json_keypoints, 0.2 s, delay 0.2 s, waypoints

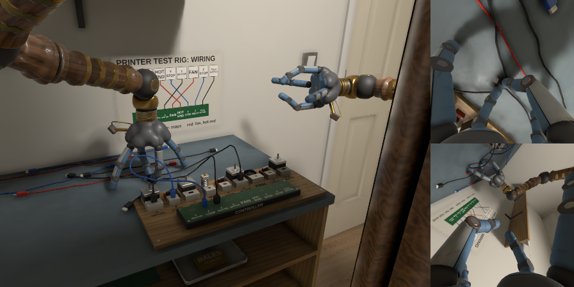R 582 -268 253, 33 94 0, 0 0 100, 23, tips 0 -21 179, 146 0 157, 0 21 179, -146 0 157. L 668 161 7, 1 0 -100, 98 20 1, 8, tips 0 13 176, 122 0 174, 0 -15 175, -122 0 174. Base. Camera -176 386 451, 82 -44 -37, -47 -88 1
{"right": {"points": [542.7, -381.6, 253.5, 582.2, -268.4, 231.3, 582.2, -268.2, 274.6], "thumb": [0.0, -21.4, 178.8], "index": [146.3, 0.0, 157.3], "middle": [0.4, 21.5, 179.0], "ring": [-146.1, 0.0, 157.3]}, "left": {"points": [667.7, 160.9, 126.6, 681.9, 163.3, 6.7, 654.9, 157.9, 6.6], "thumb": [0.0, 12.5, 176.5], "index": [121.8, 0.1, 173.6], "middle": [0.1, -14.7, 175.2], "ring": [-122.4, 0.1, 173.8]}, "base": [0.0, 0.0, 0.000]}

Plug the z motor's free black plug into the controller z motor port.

{"right": {"points": [542.5, -380.8, 252.9, 582.4, -267.6, 231.5, 582.3, -267.7, 274.7], "thumb": [0.0, -21.3, 178.8], "index": [147.8, 0.0, 155.8], "middle": [0.4, 22.1, 178.2], "ring": [-145.1, 0.0, 157.8]}, "left": {"points": [667.8, 161.1, 124.5, 678.1, 162.9, 4.5, 658.5, 158.9, 4.4], "thumb": [0.0, 7.0, 173.6], "index": [117.0, 0.0, 176.4], "middle": [0.1, -6.9, 171.3], "ring": [-116.3, 0.1, 176.4]}, "base": [-0.1, 0.0, 0.000]}
